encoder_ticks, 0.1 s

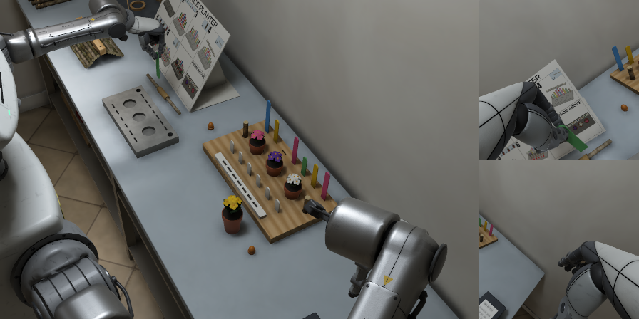R joints -1 101 23 105 -85 73 -160, 496 -458 515, 0 0 -100, 100 0 0, 104, tips 9 -10 133, 25 112 135, 7 113 135, -11 113 131. L joints 26 68 -24 85 67 -47 5, 690 574 228, 11 -1 -99, -99 12 -11, 0, tips 18 -45 133, 18 -57 135, 7 -49 67, -11 -47 60. Torso joints 892. Base. Camera -15 -723 1327, 43 53 -73, 79 -61 2
2039,3194,2309,3245,1076,2879,225,104,9,-10,133,25,112,135,7,113,135,-11,113,131,2346,2818,1779,3009,2815,1509,2110,0,18,-45,133,18,-57,135,7,-49,67,-11,-47,60,892,0,0,2048

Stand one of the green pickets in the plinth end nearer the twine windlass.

2039,3196,2307,3244,1077,2877,225,104,9,-10,133,25,112,135,7,113,135,-11,113,131,2317,2832,1797,2952,2892,1536,2008,0,22,-84,110,27,-15,107,7,-49,67,-11,-47,60,892,0,0,2048
